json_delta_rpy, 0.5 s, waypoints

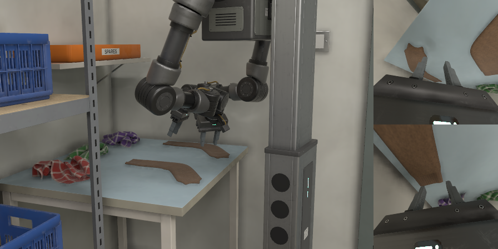R 517 -236 840, 43 7 -90, -16 99 0, 50. L 230 -53 861, 33 -34 -88, 69 73 -2, 42. Base. Camera -557 1397 1236, 51 -84 -18, -85 -52 -1

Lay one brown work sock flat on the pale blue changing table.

{"right": {"position": {"x": 4.8, "y": -4.0, "z": -16.9}, "rotation": {"roll": 0.0, "pitch": 0.0, "yaw": -0.1}, "grip": 0.35}, "left": {"position": {"x": 7.1, "y": -85.9, "z": -27.0}, "rotation": {"roll": -3.7, "pitch": -5.7, "yaw": -1.9}}}
